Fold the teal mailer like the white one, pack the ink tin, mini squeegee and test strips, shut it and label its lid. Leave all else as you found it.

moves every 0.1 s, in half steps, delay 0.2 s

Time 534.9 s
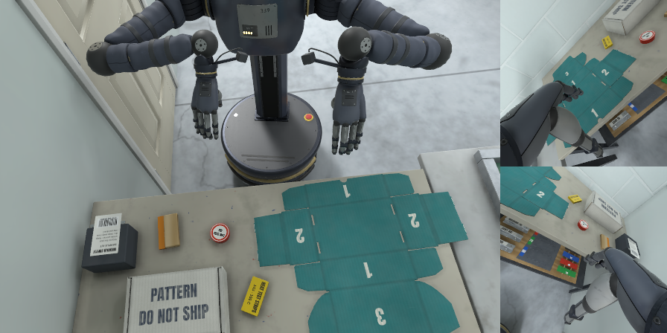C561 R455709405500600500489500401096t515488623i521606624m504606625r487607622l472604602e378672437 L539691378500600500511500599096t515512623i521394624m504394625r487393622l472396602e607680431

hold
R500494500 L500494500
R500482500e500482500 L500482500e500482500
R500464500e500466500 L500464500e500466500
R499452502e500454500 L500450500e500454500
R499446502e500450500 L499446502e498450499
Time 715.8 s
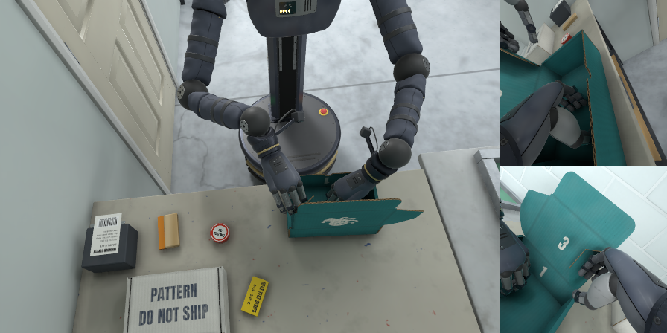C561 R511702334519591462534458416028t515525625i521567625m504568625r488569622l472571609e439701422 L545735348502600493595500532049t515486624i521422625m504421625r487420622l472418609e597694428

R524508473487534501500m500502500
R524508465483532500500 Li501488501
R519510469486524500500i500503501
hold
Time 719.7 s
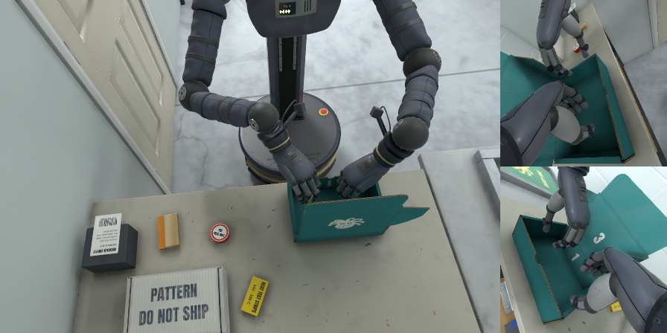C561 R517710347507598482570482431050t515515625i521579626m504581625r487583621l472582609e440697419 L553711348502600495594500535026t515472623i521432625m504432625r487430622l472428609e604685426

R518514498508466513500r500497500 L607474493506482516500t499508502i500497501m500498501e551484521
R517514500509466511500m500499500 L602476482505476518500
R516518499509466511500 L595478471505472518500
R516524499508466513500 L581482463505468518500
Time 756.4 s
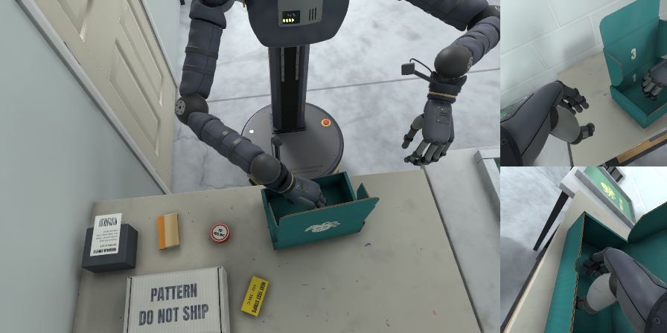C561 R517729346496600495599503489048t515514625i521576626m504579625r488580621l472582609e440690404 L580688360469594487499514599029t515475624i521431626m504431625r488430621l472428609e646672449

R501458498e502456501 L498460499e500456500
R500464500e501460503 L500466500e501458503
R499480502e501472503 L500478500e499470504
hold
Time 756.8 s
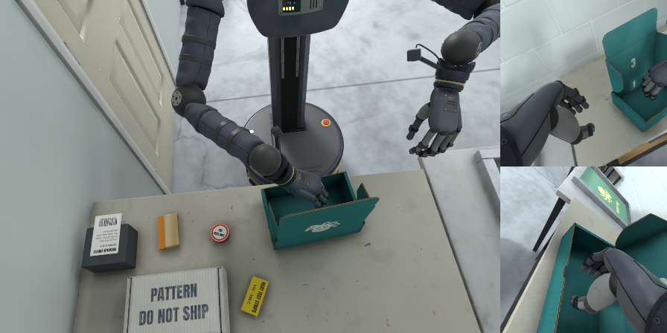C561 R517720346496600495599504488050t515514625i521579626m504579625r488580621l472582609e440681404 L580680361469594487499514599029t515475624i521431626m504431625r488430621l472428609e646663449

R500500500
L500502500
hold
hold
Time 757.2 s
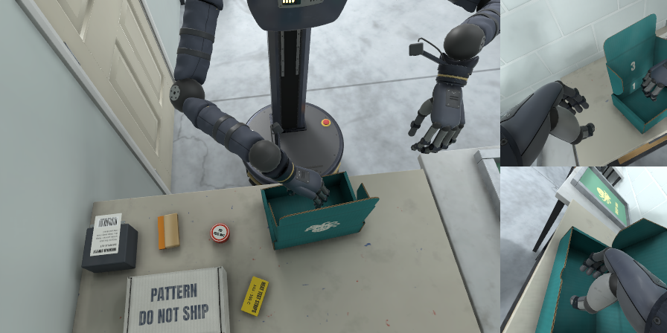C561 R517718346496600495599504489050t515514625i521579626m504579625r488580621l472582609e440679404 L580678361469594487499514599029t515475624i521431626m504431625r488430621l472428609e646661449

R480472511500506500500t500492499i500509499m500508500r500508500l500508500 L507516507505502489500
R461448522501512498500t500484499i500517499m500517500r500516500l501512498 L515534510509506477500
R446456533501522498500t500477499i500521500m500523500r500521500l500516495 L517540514510508471500
R441478540501530498500m500517500r500514500l500513494 L517540514510506471500
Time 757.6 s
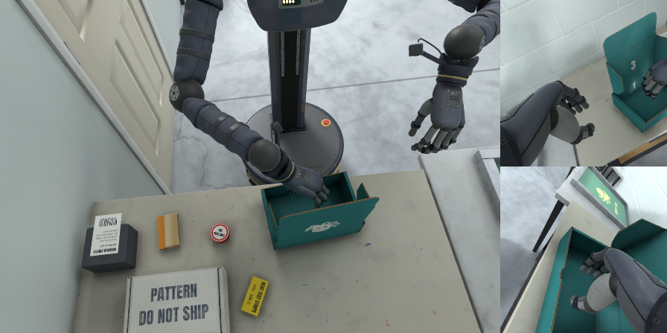C561 R514714347496600495599504486058t515510625i521584625m504584625r488585622l472588609e435678405 L582681362474596489501511599029t515475624i521431626m504431625r488430621l472428609e646661449

R440492541501534498500r500509500 L517540514510506471500
R442494538501536498500i500503499 L517540514512506472500
R444496532501536498500 L512526508508504481500
R444496522501536498500
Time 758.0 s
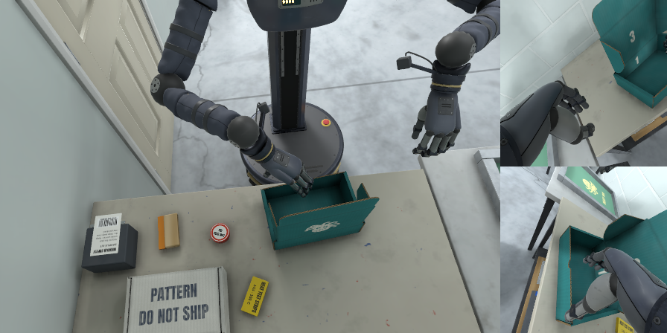C561 R503710355496600496595502467096t515490624i521602625m504604625r487602622l472602604e424679412 L586688364492600496507504600029t515475624i521431626m504431625r488430621l472428609e646661448

R447500510501536498500
R449502497501536498500
R449506482501536498500
R450508471501536498500
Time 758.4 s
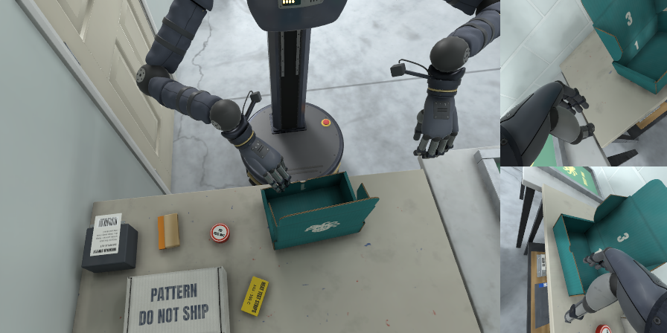C561 R492709359497600498582501443096t515490624i521602625m504604625r487605622l472603603e413679422 L588692366500600500509500600029t515475624i521431626m504431625r488430621l472428609e645661446

R451510459500536500500
R453512451500534500500
R456512448501534498500
R455512445499536497500
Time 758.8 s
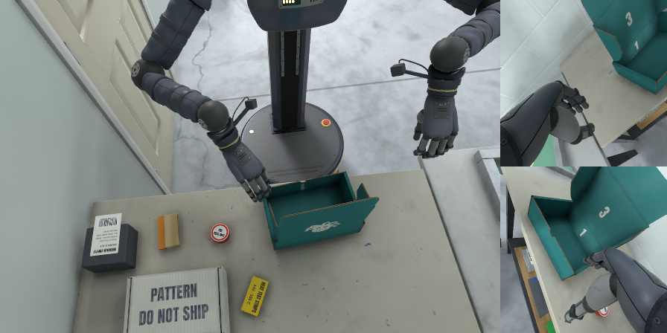C561 R481711354498600499564501424096t515490624i521602625m504604625r487605622l472603603e409679426 L587692365500600500509500600029t515475624i521431626m504431625r488430621l472428609e645661446

R455512445498536499500
R454514444500536500500
R454512444501536498500
R455512445501536498500
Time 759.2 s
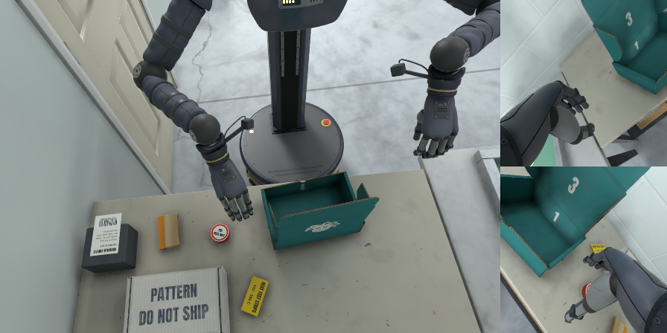C561 R471713342499600500543500409096t515490624i521602625m504604625r487605622l472603603e411680425 L587692365500600500509500600029t515475624i521431626m504431625r488430621l472428609e645661446

R455512445498536499500
R457512449498532499500
R474506468500520500500
R491502489
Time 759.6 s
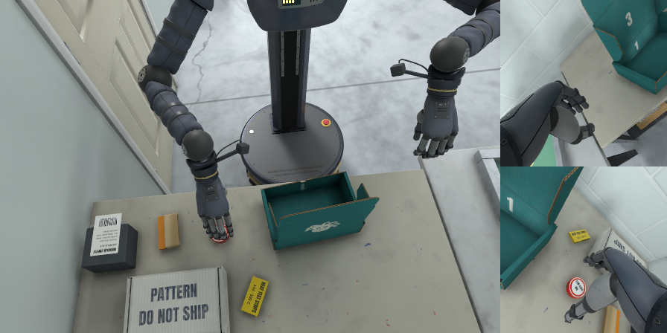C561 R460716329501600500514500401096t515490624i521602625m504604625r487605622l472603603e416681421 L587692365500600500509500600029t515475624i521431626m504431625r488430621l472428609e645661446

hold
hold
R498526499t500506501i500498500m500496500r500497500l500497502
R497554498t500507501i500497500m500495500r500496500
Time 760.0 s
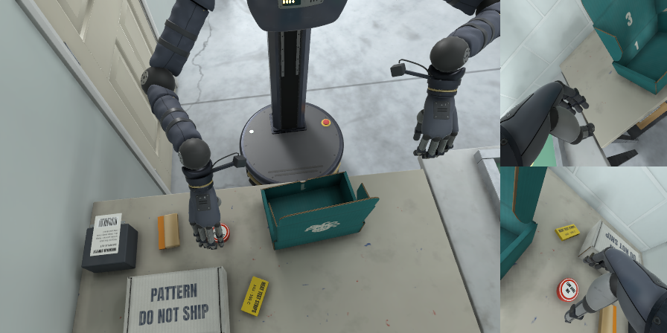C561 R458717326501600501508501400096t515490624i521602625m504604625r487605622l472603603e417681420 L588692365500600500509500600029t515475624i521431626m504431625r488430621l472428609e645661446

R497566501i500498500m500495500r500496500l500497502
R498558499t500504500i500502499m500495500r500496500l500497501
R500556500t500504500i500504498m500495500r500496500l500497502
R500548500m500495500r500496500l500495502
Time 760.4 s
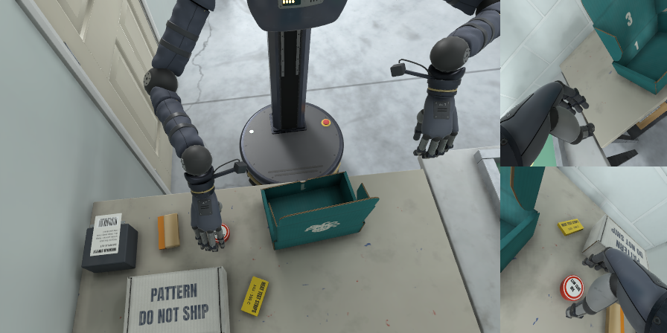C561 R458727326501600501508501400085t515497625i521595627m504599625r488600622l472600605e419684422 L587692365500600500509500600029t515475624i521431626m504431625r488430621l472428609e645661446

R499530502t500503500i500509498m500495500r500496500l500495502
R499512502t500503500m500495500r500496500l500498501
R500500500t500503500m500495500r500496500l500493502
Rt500503500m500495500r500496500l500492501
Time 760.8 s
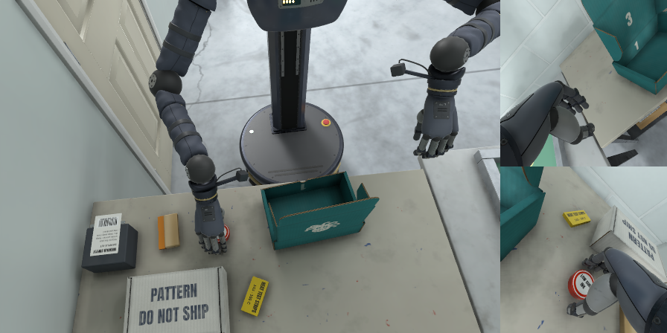C561 R457736326501600501508501400079t515500625i521596627m504593625r488596622l472594607e420686422 L588692365500600500509500600029t515475624i521431626m504431625r488430621l472428609e645661446

Rt500503500m500495500r500496500
Rt500503500m500495500r500495500l500495500
Rt500503500m500495500r500495500l500494500
Rt500503500m500495500r500495500l500494500
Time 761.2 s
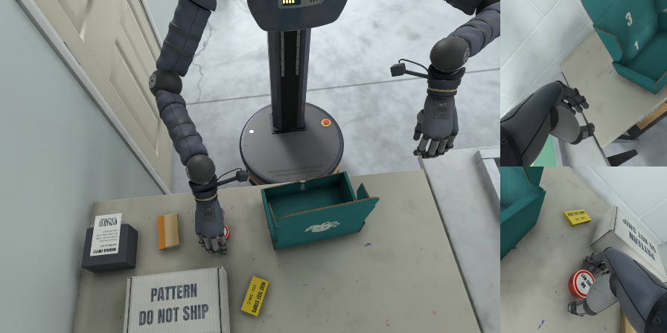C561 R457736326500600501508501400074t515504625i521602626m504586625r488590622l472585609e420686423 L587692365500600500509500600029t515475624i521431626m504431625r488430621l472428609e645661446

Rt500503500m500495500r500495500l500495500
R500500500t500503500m500495500r500495500l500494500
Rt500503500m500495500r500495500l500494500
Rt500503500m500495500r500495500l500495500
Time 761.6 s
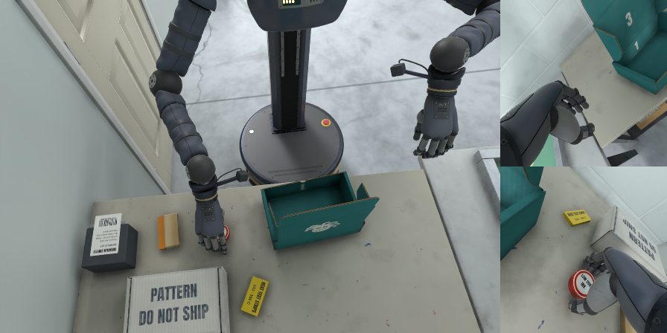C561 R457736326501600501508501400068t515508625i521602625m504580625r488584622l472578609e420686423 L587692365500600500509500600029t515475624i521431626m504431625r488430621l472428609e645661446

Rt500504500m500495500r500495500l500495500
Rt500500499m500499500r500505500l500505501
Rt500505499i500499500l500516500
Rt500509499i500497501m500498499
